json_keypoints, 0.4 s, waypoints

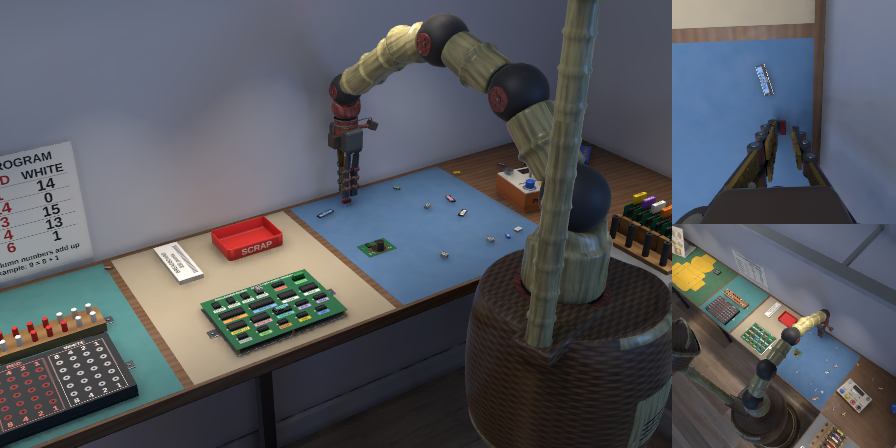R 761 -164 47, 0 1 -100, 97 -26 0, 22. Base. Camera -520 1213 990, 60 -63 -49, -73 -69 -1
{"arm": {"points": [761.3, -165.0, 167.4, 740.9, -158.8, 47.5, 781.5, -169.5, 47.4]}, "base": [0.0, 0.0, 0.000]}

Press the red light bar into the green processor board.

{"arm": {"points": [758.5, -164.8, 157.4, 738.1, -158.7, 37.5, 778.7, -169.5, 37.4]}}
